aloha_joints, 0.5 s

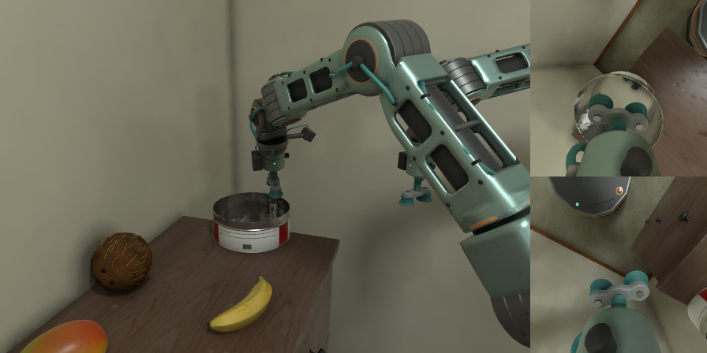R joints 136 -7 68 88 63 -47 8, 452 75 930, 0 0 -100, 0 100 0, 40. L joints 139 8 -4 76 -11 -51 71, 672 293 921, 20 -15 -97, -91 33 -24, 40. Torso joints 487. Camera -158 715 1270, 85 -41 -33, -43 -90 0
[2.426, 0.141, -0.070, 1.333, -0.192, -0.894, 1.230, 1.00, 2.376, -0.126, 1.193, 1.532, 1.097, -0.816, 0.133, 1.00, 0.487]

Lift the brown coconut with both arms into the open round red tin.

[2.440, 0.162, -0.090, 1.347, -0.180, -0.892, 1.235, 1.00, 2.343, -0.105, 1.214, 1.513, 1.091, -0.822, 0.186, 1.00, 0.487]
